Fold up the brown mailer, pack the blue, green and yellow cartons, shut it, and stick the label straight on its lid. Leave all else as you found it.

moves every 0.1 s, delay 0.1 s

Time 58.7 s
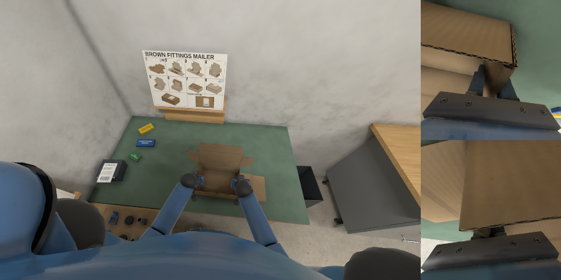C555 R541728341506583556401500511007e557657235 L482725342510589545401504512027e443656246 E508555

hold
hold
L493508501
L495500501
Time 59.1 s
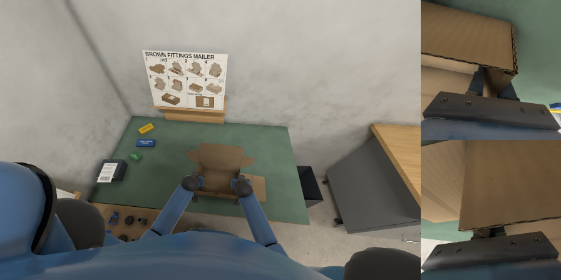C555 R541728341506583556401500511007e557656234 L482725341509588547401504512027e442656245 E508555

L495498501
L495497501
L496498501500500503490
L496500501500500503490
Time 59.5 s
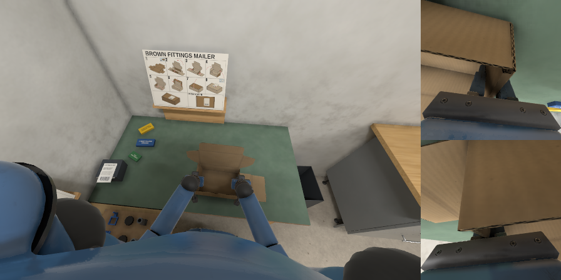C555 R541728340506583556401499511007e557656233 L482724341507588547401502512023e443656244 E508555

L496501501500499502490
L496501501499499502490
L497501501499500503490
L498501501500500503491
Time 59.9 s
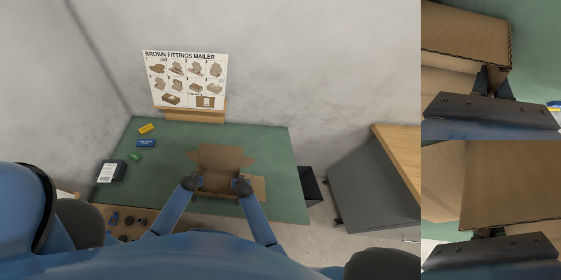C555 R541728340506583556401500511007e557656233 L481724341507588546401502512017e443656243 E508555

L499501500500500502492
L499501500500499502492
hold
hold
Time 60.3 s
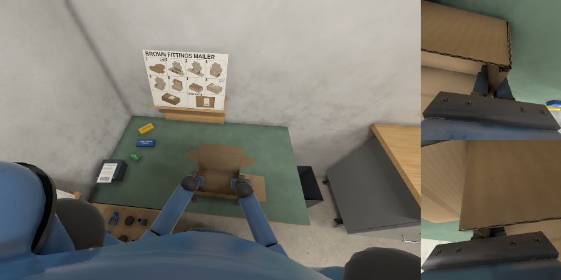C555 R541728340506583556401500511007e557656233 L481724341506588546401501511016e443656243 E508555

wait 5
L500501500500500501510
L500501500500500501506
hold
R501505498500500500500
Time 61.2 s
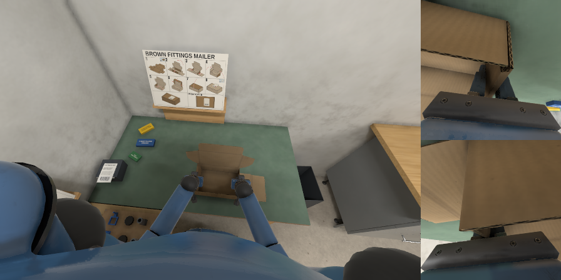C555 R541728340507583556401500511007e557656233 L481724340506588546401501511026e443656243 E508555

L500503501
L501510501
L501511501
L500507501
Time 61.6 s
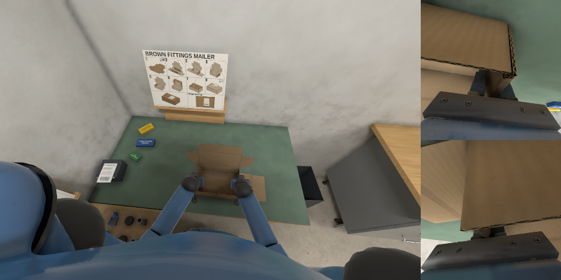C555 R541728340506583556401500511007e557656234 L481727341506588546401501511023e443656244 E508555

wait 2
L499501500500500501490
L499501500500500501490
L500501500500500501490
hold
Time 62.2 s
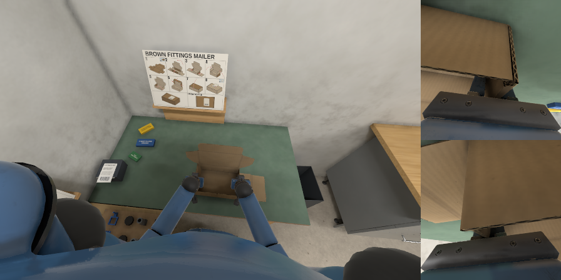C555 R541728340506583556401500511007e557656233 L481727341505588547401500511023e443656244 E508555

hold
L500501501500500500490
L499501501500500501491
L497501501500500501491
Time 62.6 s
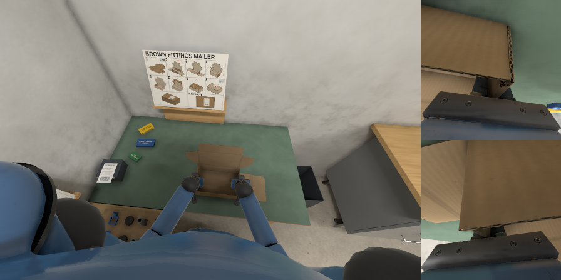C555 R541728340506583555401500511007e557656234 L481727341506588547401501511017e443656244 E508555

L496501501500500501491
hold
L499503501500500501493
L501506501500500501493
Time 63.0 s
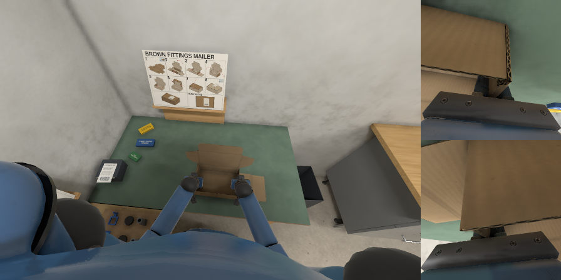C555 R541728340506583556401500511007e557656234 L480727341506588547401501512014e443656244 E508555

L501507501500500501493
R501505499 L501508501
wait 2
R501505499500500500513 L501507501
R501502498 L501506501
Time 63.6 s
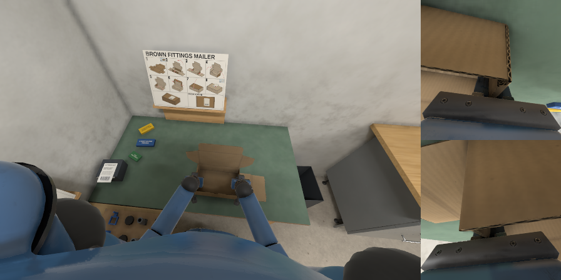C555 R542728341506583556401500511007e557656234 L481727341506588547401500512013e443656245 E508555

R501486493
R501466488500500500511
R504454488497500500500 L501506500499499500500
R512455490492500501494
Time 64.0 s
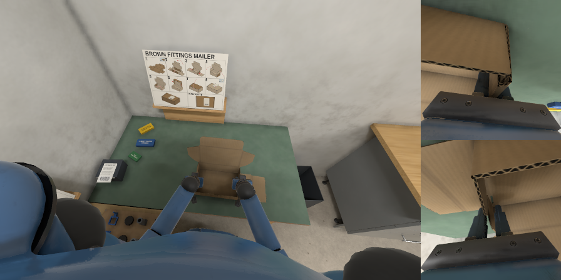C555 R542715336506584554401500511019e559656228 L481727341506588547401500512013e443656245 E508555

R529470492487500501500
R544488493484500501496 L500506500
R551503493483500502500
R552513492482500502500
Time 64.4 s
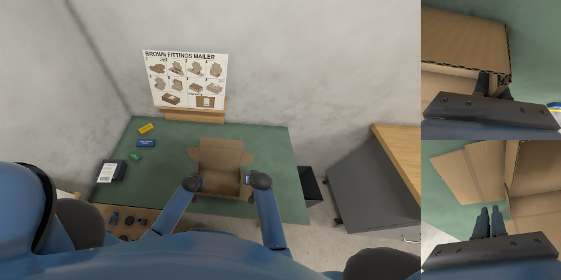C555 R559708332504594535401500511010e555656232 L481727341506588547401500512013e443656244 E508555

R549523492482500502500
R545529492482500501490
R539528492482500501500
R531523493484500501500
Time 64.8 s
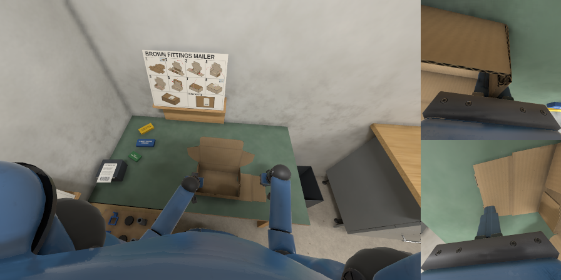C555 R578719328501600509401500511000e557657246 L481727341506588547401500512013e443656244 E508555

R518513496490500501500
R506504498496500500500
hold
hold
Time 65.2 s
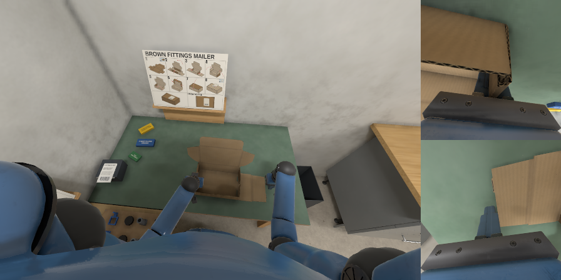C555 R583723327500600500401500511000e559656251 L481727341506588547401500512013e443656245 E508555

hold
hold
R500501502
R500501503
hold
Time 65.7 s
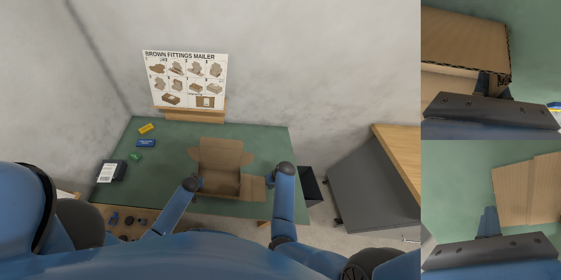C555 R583723327500600500401500511000e559656252 L481727341506588547401500512013e443656245 E508555

hold
hold
R500515498500501500500
R501527496500502500500
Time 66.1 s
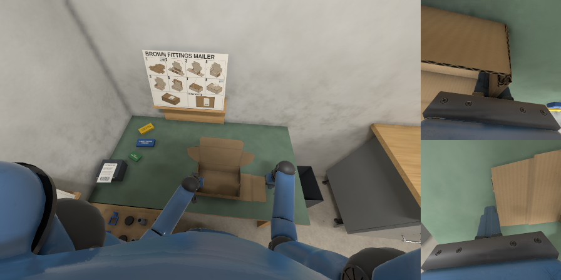C555 R583725327500600500401500512000e559656252 L481727341506588547401500512013e443656245 E508555

R501523497500502500500
R500512500
R497505501
R495503502
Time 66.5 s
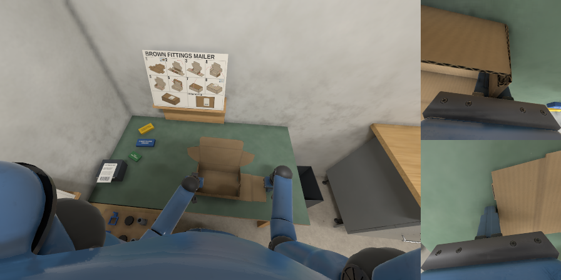C555 R583732326500600500401500514000e559656252 L481727341505588547401500512013e443656245 E508555

R493503502
R492502502
R493499501
R494496501
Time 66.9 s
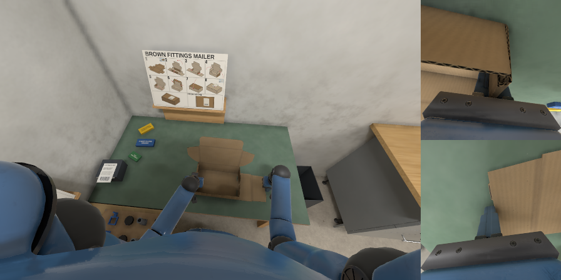C555 R581732326501600500401501513000e558656252 L480727341505588547401500512013e442656245 E508555

R494489501
R493484501500500503500
R490483502501500510500
R488483502502500517500
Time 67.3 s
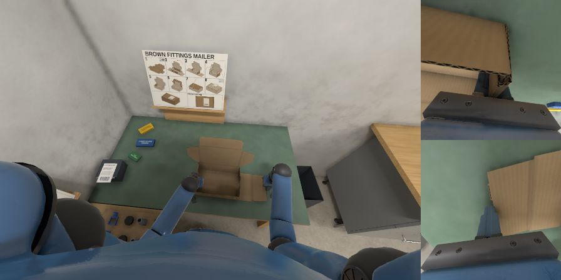C555 R580725327496600501401496514000e558656251 L480727341505588547401500512013e443656245 E508555

R486486502502500520500
R484490502502500520500
R484494503502500520500
R485499502502500520500
